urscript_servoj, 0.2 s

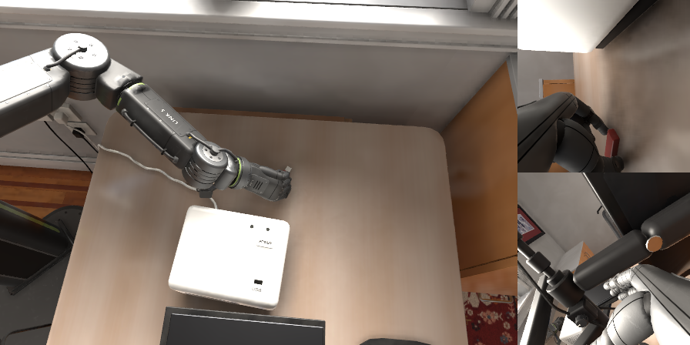R joints 59 48 -27 126 104 -62 80, 394 -53 415, -39 87 -29, 92 37 -14, 81, tips 13 -10 103, 18 89 104, 3 90 105, -11 90 102, -24 88 86. L joints -44 58 31 99 14 -45 13, 340 668 11, -11 66 -74, -99 -16 0, 18, tips 13 -18 105, 13 -60 105, 5 -36 62, -8 -34 55, -18 -33 50. Torso joints 593. Camera 545 460 781, -30 22 -93, 64 76 -3
servoj([1.0368, 0.8463, -0.4635, 2.1928, 1.8099, -1.0785, 1.4048]) # right
rq_move(0) # right
set_thumb([0.013, -0.010, 0.103]) # right
set_index([0.018, 0.089, 0.104]) # right
set_middle([0.003, 0.090, 0.105]) # right
set_ring([-0.011, 0.090, 0.102]) # right
set_little([-0.024, 0.088, 0.086]) # right
servoj([-0.7595, 1.0149, 0.5365, 1.7217, 0.2445, -0.7858, 0.2295]) # left
rq_move(198) # left
set_thumb([0.013, -0.018, 0.105]) # left
set_index([0.013, -0.060, 0.105]) # left
set_middle([0.005, -0.036, 0.062]) # left
set_ring([-0.008, -0.034, 0.055]) # left
set_little([-0.018, -0.033, 0.050]) # left
set_torso([0.593])

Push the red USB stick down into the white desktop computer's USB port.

servoj([-0.7580, 1.0153, 0.5342, 1.7233, 0.2428, -0.7897, 0.2300]) # left
rq_move(210) # left
set_thumb([0.013, -0.022, 0.105]) # left
set_index([0.013, -0.056, 0.105]) # left
set_middle([0.005, -0.037, 0.062]) # left
